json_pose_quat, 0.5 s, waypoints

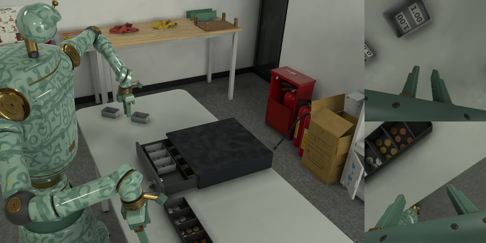R 539 -382 887, 21 3 -98, 16 -99 0, 80. L 278 393 849, -1 1 -100, 57 -82 -1, 24. Base. Camera 734 -1100 1713, -10 85 -51, 99 12 0
{"right": {"position": [0.539, -0.382, 0.887], "rotation": [0.009, -0.991, -0.081, -0.106], "gripper": 0.080}, "left": {"position": [0.278, 0.393, 0.849], "rotation": [0.005, -0.953, -0.301, 0.004], "gripper": 0.024}, "base": [0.000, 0.000, 0.000]}

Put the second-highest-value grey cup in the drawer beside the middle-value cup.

{"left": {"position": [0.204, 0.514, 0.836], "rotation": [0.004, -0.828, -0.561, -0.001]}}
